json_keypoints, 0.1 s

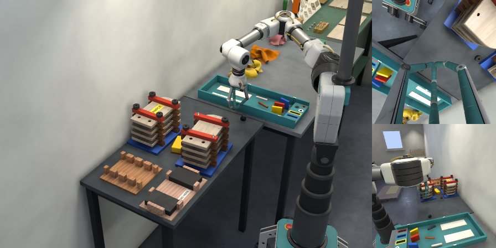R 421 -249 149, 2 -9 -100, 99 -14 3, 0, tips 0 -4 200, 5 4 200, -5 4 200. Base. Camera 227 1748 1437, 18 -80 -57, -98 -22 0
{"arm": {"points": [419.5, -238.0, 268.6, 411.6, -247.7, 148.8, 431.4, -250.5, 149.4], "thumb": [0.0, -4.3, 199.9], "index": [4.8, 3.7, 200.0], "middle": [-5.5, 3.6, 199.6]}, "base": [0.0, 0.0, 0.000]}

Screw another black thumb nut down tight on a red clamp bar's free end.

{"arm": {"points": [403.8, -296.7, 239.5, 395.1, -307.9, 119.9, 414.1, -314.1, 120.8], "thumb": [0.0, 0.9, 197.9], "index": [-1.1, -0.4, 197.3], "middle": [0.1, -0.3, 197.2]}, "base": [0.0, 0.1, 0.000]}
